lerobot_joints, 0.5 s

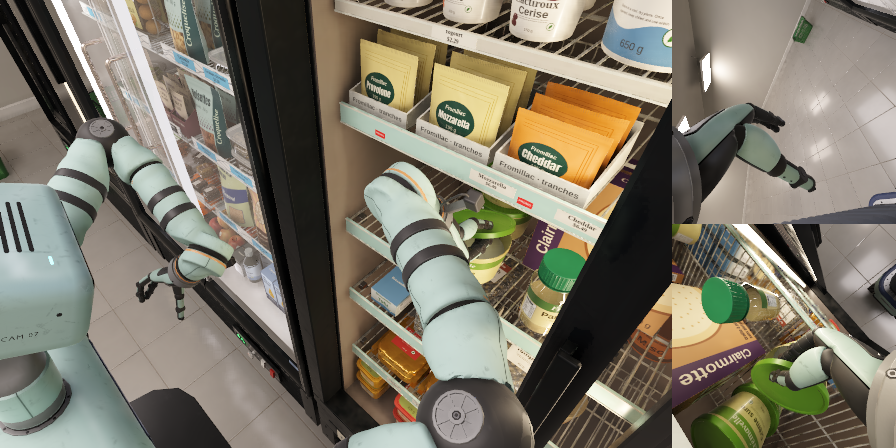R joints 118 56 -89 91 104 -101 -93, 645 -194 1175, 97 -13 -22, -25 -29 -92, 1, tips 13 31 104, 18 44 105, 4 45 105. L joints 108 65 -109 137 -104 124 -37, 242 261 947, -42 0 -91, 32 -93 -15, 80, tips 13 7 104, 17 -86 105, 3 -85 105. Torso joints 224. Camera 162 -391 1660, 48 55 -69, 72 -69 -5
{"right_j1.pos": 118.4, "right_j2.pos": 56.4, "right_j3.pos": -88.8, "right_j4.pos": 90.6, "right_j5.pos": 103.7, "right_j6.pos": -100.6, "right_j7.pos": -92.5, "right_grip.pos": 1, "right_thumb_x.pos": 12.9, "right_thumb_y.pos": 31.1, "right_thumb_z.pos": 104.5, "right_index_x.pos": 17.7, "right_index_y.pos": 44.4, "right_index_z.pos": 105.4, "right_middle_x.pos": 3.9, "right_middle_y.pos": 44.7, "right_middle_z.pos": 105.1, "left_j1.pos": 108.2, "left_j2.pos": 65.5, "left_j3.pos": -109.4, "left_j4.pos": 136.5, "left_j5.pos": -104.5, "left_j6.pos": 123.7, "left_j7.pos": -36.6, "left_grip.pos": 99, "left_thumb_x.pos": 12.8, "left_thumb_y.pos": 7.0, "left_thumb_z.pos": 104.3, "left_index_x.pos": 17.3, "left_index_y.pos": -85.6, "left_index_z.pos": 105.4, "left_middle_x.pos": 3.3, "left_middle_y.pos": -85.0, "left_middle_z.pos": 105.3, "t1.pos": 223.6}

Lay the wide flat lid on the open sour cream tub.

{"right_j1.pos": 118.5, "right_j2.pos": 56.4, "right_j3.pos": -88.8, "right_j4.pos": 90.5, "right_j5.pos": 103.8, "right_j6.pos": -100.6, "right_j7.pos": -92.5, "right_grip.pos": 19, "right_thumb_x.pos": 12.8, "right_thumb_y.pos": 24.1, "right_thumb_z.pos": 104.5, "right_index_x.pos": 17.6, "right_index_y.pos": 52.3, "right_index_z.pos": 105.5, "right_middle_x.pos": 3.9, "right_middle_y.pos": 52.6, "right_middle_z.pos": 105.3, "left_j1.pos": 108.2, "left_j2.pos": 65.5, "left_j3.pos": -109.5, "left_j4.pos": 136.5, "left_j5.pos": -104.5, "left_j6.pos": 123.7, "left_j7.pos": -36.6, "left_grip.pos": 99, "left_thumb_x.pos": 12.6, "left_thumb_y.pos": 7.2, "left_thumb_z.pos": 104.3, "left_index_x.pos": 17.3, "left_index_y.pos": -85.7, "left_index_z.pos": 105.6, "left_middle_x.pos": 3.4, "left_middle_y.pos": -85.2, "left_middle_z.pos": 105.3, "t1.pos": 223.6}
